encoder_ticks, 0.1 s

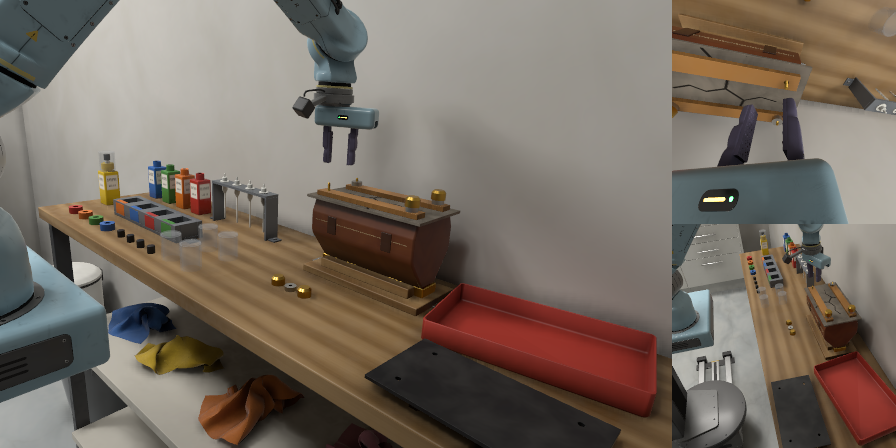R joints 22 34 19 92 -31 67 -41, 592 -88 228, 0 1 -100, -41 91 1, 32. Torso joints 540. Base. Camera -26 -654 350, 72 63 -28, 67 -74 5
2302,2434,2268,3091,1699,2806,1576,32,540,0,0,2048

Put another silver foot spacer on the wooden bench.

2240,2502,2227,2959,1693,2874,1676,32,540,0,0,2048
